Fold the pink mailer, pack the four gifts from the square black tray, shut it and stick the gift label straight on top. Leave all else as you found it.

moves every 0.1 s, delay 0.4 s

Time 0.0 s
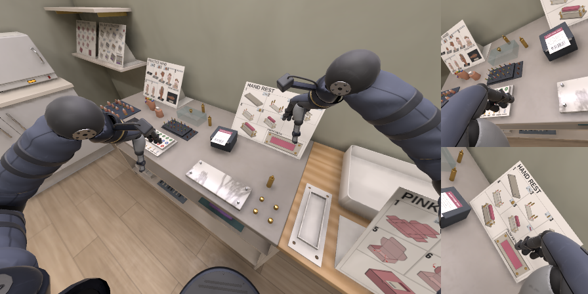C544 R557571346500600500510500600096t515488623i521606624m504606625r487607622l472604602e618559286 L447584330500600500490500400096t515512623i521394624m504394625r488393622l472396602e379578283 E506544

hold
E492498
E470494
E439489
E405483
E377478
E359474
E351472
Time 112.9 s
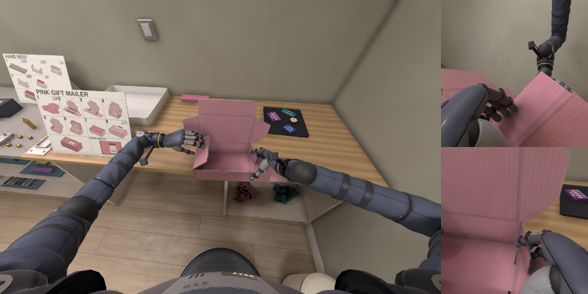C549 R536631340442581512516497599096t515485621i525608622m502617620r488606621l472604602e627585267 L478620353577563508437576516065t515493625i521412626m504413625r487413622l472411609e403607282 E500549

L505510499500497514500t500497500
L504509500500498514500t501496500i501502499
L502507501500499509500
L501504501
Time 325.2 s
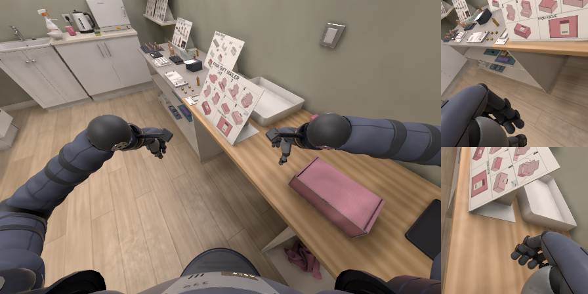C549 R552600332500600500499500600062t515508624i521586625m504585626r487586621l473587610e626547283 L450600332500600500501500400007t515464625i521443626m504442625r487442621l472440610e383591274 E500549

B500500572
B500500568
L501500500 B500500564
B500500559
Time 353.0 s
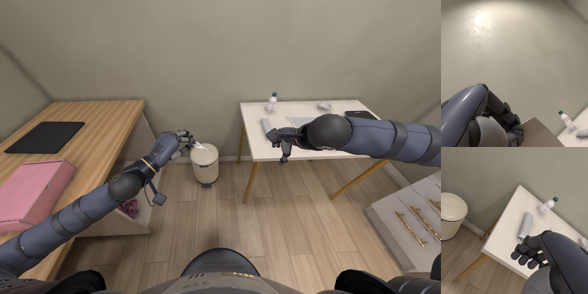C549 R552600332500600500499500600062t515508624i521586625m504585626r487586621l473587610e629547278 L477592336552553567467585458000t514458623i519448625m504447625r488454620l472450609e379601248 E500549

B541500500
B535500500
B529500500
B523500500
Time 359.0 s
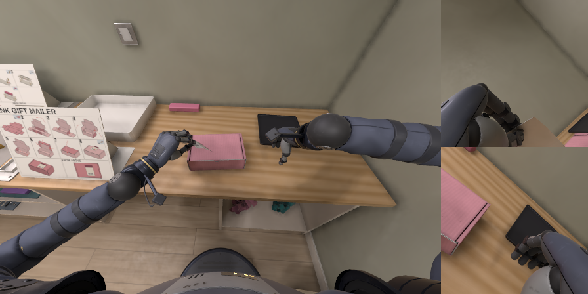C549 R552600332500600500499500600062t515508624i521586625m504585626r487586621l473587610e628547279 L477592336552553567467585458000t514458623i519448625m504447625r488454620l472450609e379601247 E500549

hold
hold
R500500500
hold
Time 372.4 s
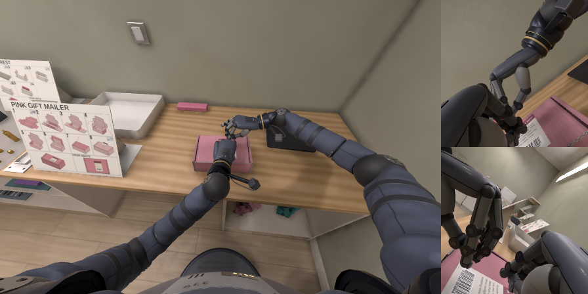C549 R510613363443582501418443502000t515547618i527550626m504547624r488550621l472590609e602581300 L512613345512579560485561423000t510454620i523452625m503447626r487449621l472447609e441631262 E500549

R548481480496529490500t500481501i500520501m501518500r500514500l500493500 L446487497484504504500t501520501i501477501m501484500r501488499l501487500e458481515
R540485482496525491500t502491500i497511498m501511498r501505499l500498498 L453489497486504504500t502510500i499487498r500490499l501491499
R530489484496522492500t503498501i497504497r501504499l500501499 L461492497488503503500t503503501i498494498r500494499l500493499
R524492485496520493500t503500501i498504497 L465493497489502503500r500495500
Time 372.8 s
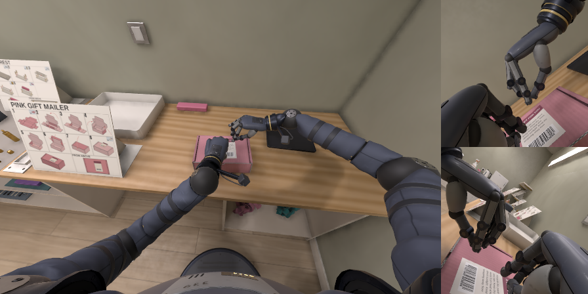C549 R522609359452587511416451523016t509529622i528561628m503560627r487563622l472583611e620570288 L499611344511586550480551416013t509468622i523443627m502437626r487438622l471437610e425625270 E500549

R519493485496519494500t502501501i498502498e511488480 L468493495490501502500t502500501m501500499e474482508
R514495484495519494500t502501501i498501499e508502484 L471492493491499502500e475483507
R511496485495521494500e505507488 L471493492491498502500
R511497484493525494500t501501501i499500500e502505495 L468493491489494502500t501499501
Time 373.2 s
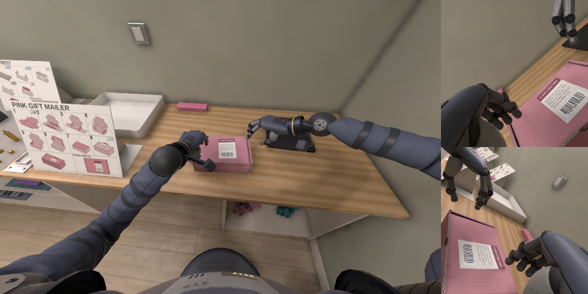C549 R539604352470593521425464555043t511516623i525574627m504575625r487574622l472578610e631553275 L480607342509594532474533409042t512482623i522425626m503425626r487426621l472424609e412619274 E500549

R511498482490529495500t501501500i499500500 L465493490488488502500
R510498481488531496500t501501500 L466492489489485502500e490487507
R508498482487531496500 L469492489490484502500t502500500e484482508
R508498484488529496500t501500500i499499499 L477494492492487502500e484481507
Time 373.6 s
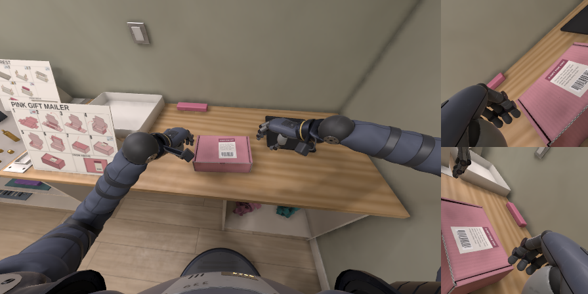C549 R546601345484597521442474577043t513517624i523576626m504575625r488576622l473578610e633554270 L467604338506598519474519405042t513482623i522425626m504425625r488424621l472422609e403612275 E500549

R507499485489525496500 L485497496494492501500t501500500e488485504
R504500490492515497500t501500501 L493499498497496501500
R501500496496506499500
hold
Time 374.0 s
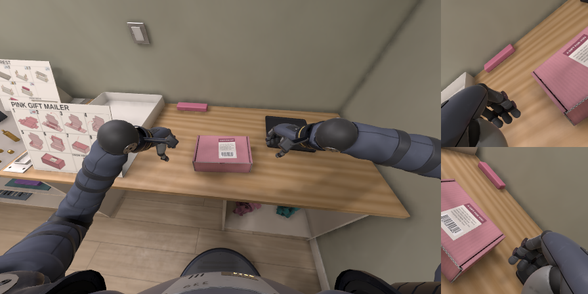C549 R551601336496600508481491598042t514518624i522576626m504575625r488576621l473578610e631553275 L453601333501600504495504400042t514482624i522425626m504425625r488424621l472422609e397605278 E500549

hold
R492503510498488498500
R484505520497476497500
R480506525495469496500
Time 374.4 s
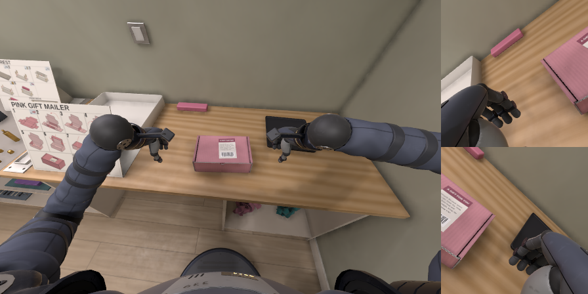C549 R552601333500600500500500600042t515518625i521575625m504575625r488576622l473578610e629552279 L450601332500600500501500400042t515482624i522425626m504425625r488424621l472422609e396604278 E500549

R479505527494466496500
R479505527495464496500
R479505527495464497500e479498526
R479506527495464496500
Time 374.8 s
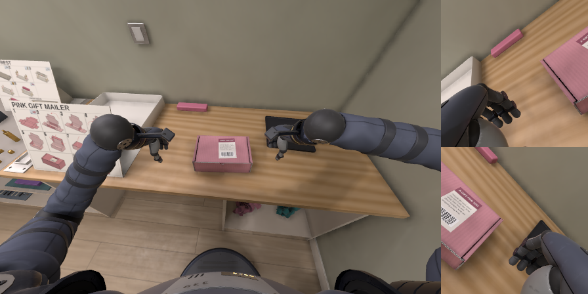C549 R548602338503600497478504597042t515518625i521575625m504575625r488576621l473578610e626552283 L450601332500600500501500400042t515482624i522425626m504425625r488424621l472422609e396604278 E500549

R478507528495465496500
R477508528495466496500
R476508528496469497500
R478510524497476498500
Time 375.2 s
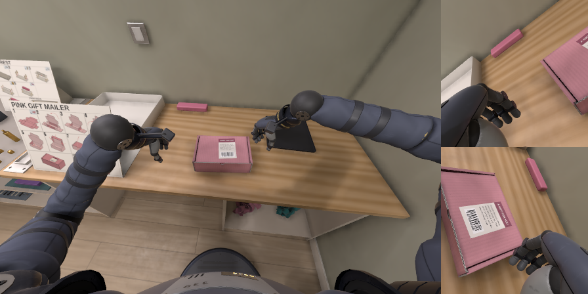C549 R540605349513599492433515573042t515518625i521575625m504575625r488576621l473578610e616553295 L450601332500600500500500400042t515482624i522425626m504425625r488424621l472422609e396604278 E500549

R482512519498484498500
R485516515500492499500
R488520511
R491521507
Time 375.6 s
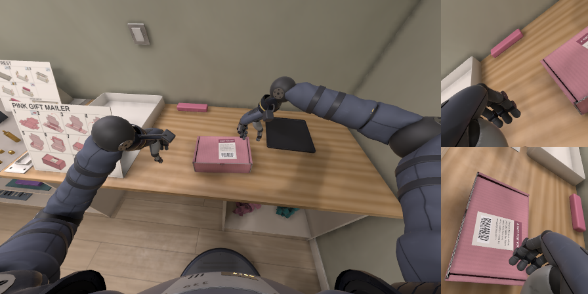C549 R530609361522597493408523532042t515518625i521575625m504575625r488576621l473578610e599556307 L450602332500600500501500400042t515482624i522425626m504425625r488424621l472422609e396604277 E500549

R494519504e493506503
R497515502
R499510501
R501507500i500501501
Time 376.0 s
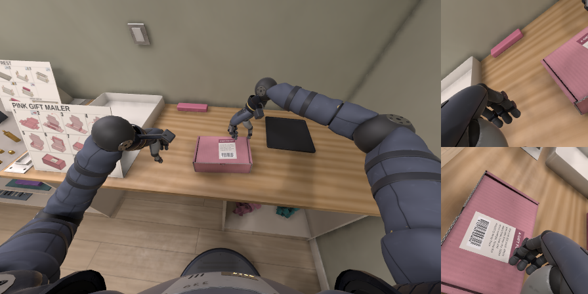C549 R524616367524597494406524522042t515518625i521575625m504575625r488576621l473578610e591561312 L450602332500600500500500400042t515482624i522425626m504425625r488424621l472422609e396604278 E500549

hold
R502505500i500503501m500503501
R502502500i500504501
R502495500i500505501
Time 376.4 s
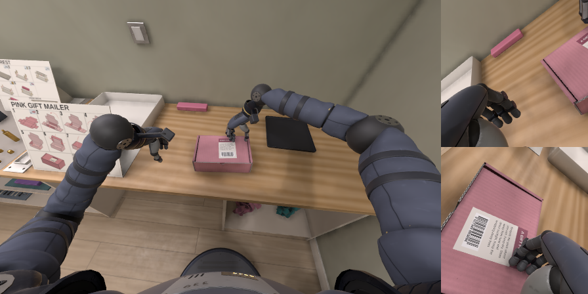C549 R522620368523597495405524522040t515518625i521573624m504573624r488576621l473578610e590561312 L450600332500600500501500400042t515482624i522425626m504425625r488424621l472422609e396604279 E500549

R502489500
R500490500
R500495499i500499500m500499500
hold
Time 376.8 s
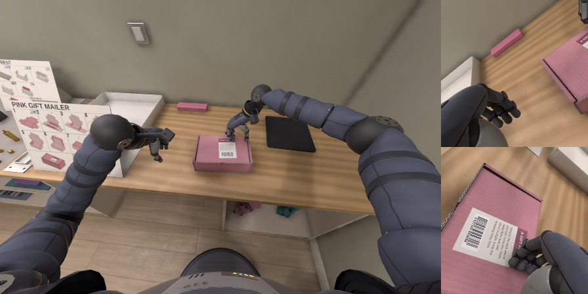C549 R522620368523597495405524522041t515518625i521574625m504575625r488576621l473578610e590560312 L450601332500600500500500400042t515482624i522425626m504425625r488424621l472422609e396604278 E500549

hold
R509493491502509505500t500497500i500503500m500504500r500504500l500504500 Lt500504500i499496499m500496500r500496500l500496500
R519485479505520509500t500488500i500512500m500512500r500512500l500512499 Lt500512500i499488499m500487500r500487500l500488500
R527479471506527512500t500483500i500517500m500517500r500517500l500514498 Lt500518500i500483500m500482500r500483500l501486499
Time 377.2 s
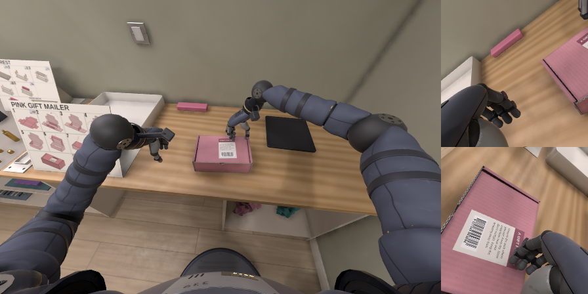C549 R523616368523597495406524523043t515518625i521576626m504576625r488576621l473578610e590559312 L450600332500600500501500400042t515482624i522425626m504425625r488424621l472422609e396604278 E500549

R528478467506530513500e556490458 Lt500514500
R527481467505531510500r500507500 Li500493500m500493500r500493500l500495498
R524485468503530506500
R523488470501532503500m500501500l500501500
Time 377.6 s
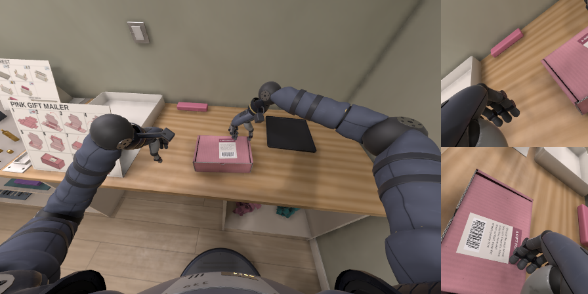C549 R528613362514599496410515541057t515511625i521583626m504583626r488583622l472586609e607558303 L450601332500600500500500400057t515489624i521417625m504417625r488416622l472413609e396604278 E500549

R524490471500534501500
R525492471500535500500l500502499
R524493472499534500500
R520494476499531500500
